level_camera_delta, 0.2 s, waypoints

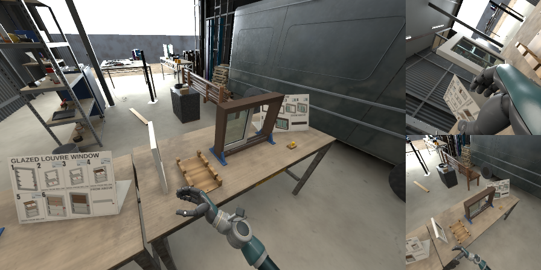R -82 469 258, -97 -21 -13, -14 0 99, 57, tips 15 11 124, 21 83 125, 4 83 125, -13 84 122, -28 86 109. Base. Head -8 35. Camera 630, 0 57 82, 100 0 0

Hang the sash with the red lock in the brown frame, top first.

R513493532498512498501t500499500i500500500m500500500r500500500l500500500 B500500500 E500500
